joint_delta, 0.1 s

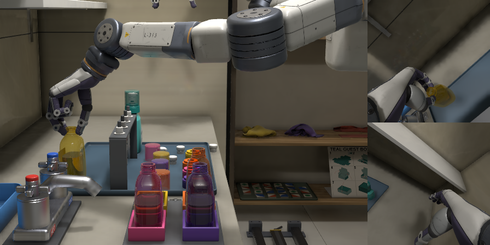R joints 83 50 -49 105 -115 100 -137, 569 -258 393, 0 0 -100, 100 0 0, 96, tips 15 -12 123, 21 106 124, 4 106 125, -13 107 122, -28 104 102. L joints 66 50 -70 81 53 -57 36, 688 325 125, 3 1 -100, -100 -2 -3, 16, tips 15 -30 124, 24 -62 125, 6 -60 125, -10 -40 63, -21 -40 56. Torso joints 716. Base. Camera 244 1483 377, 16 -97 -19, -99 -17 0

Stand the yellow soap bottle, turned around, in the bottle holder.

R500500500502500501501500t500500500 L529535524484658513262484t502480493i498510496m499510495r500500498l500500499 B500500500
